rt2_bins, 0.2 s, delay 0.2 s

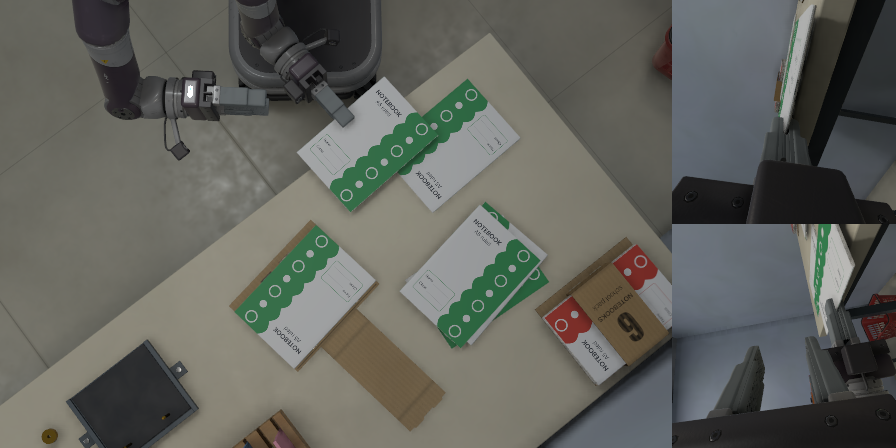R 468 -54 96, 7 100 0, 0 0 -100, 43. L 475 88 10, 76 64 1, 0 1 -100, 4. Base. Camera 812 63 1362, -11 0 -99, 2 100 0

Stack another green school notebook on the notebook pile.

0 128 128 128 128 128 128 139 128 127 135 128 128 128 255 128 128 128
